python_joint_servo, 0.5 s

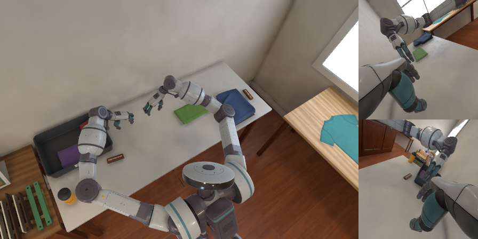R joints 121 35 -66 80 113 -79 -45, 821 -70 193, 0 10 -100, 0 100 10, 67, tips 21 14 153, 30 102 154, 6 102 154. L joints 135 44 -88 79 129 -74 -57, 820 159 195, 0 -10 -100, 0 100 -10, 67, tips 22 -14 153, 30 -102 154, 6 -102 154. Torso joints 274. Base. Camera -3 390 1546, 41 -36 -84, -55 -83 8
right.servo_j([2.120, 0.617, -1.159, 1.393, 1.966, -1.387, -0.788])
right.gripper.move(0.067)
right.move_thumb(0.021, 0.014, 0.153)
right.move_index(0.030, 0.102, 0.154)
right.move_middle(0.006, 0.102, 0.154)
left.servo_j([2.349, 0.769, -1.532, 1.378, 2.256, -1.295, -0.995])
left.gripper.move(0.067)
left.move_thumb(0.022, -0.014, 0.153)
left.move_index(0.030, -0.102, 0.154)
left.move_middle(0.006, -0.102, 0.154)
torso.move(0.274)
base.move(0.000, 0.000, 0.000)

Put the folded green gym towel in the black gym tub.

right.move_thumb(0.022, 0.015, 0.153)
right.move_index(0.030, 0.101, 0.154)
left.gripper.move(0.068)
left.move_index(0.030, -0.103, 0.154)
base.move(-0.011, -0.090, 0.000)
